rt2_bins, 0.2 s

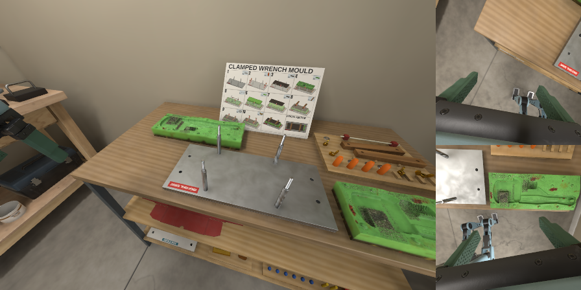R 355 -409 299, 0 0 -100, 0 -100 0, 110. L 424 364 217, 21 1 -98, 1 -100 -1, 110. Base. Head 0 40. Camera 226 0 409, 77 0 -64, 0 -100 0

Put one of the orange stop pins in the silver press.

0 126 124 127 130 127 124 0 128 128 128 128 128 128 0 128 128 128 128 128
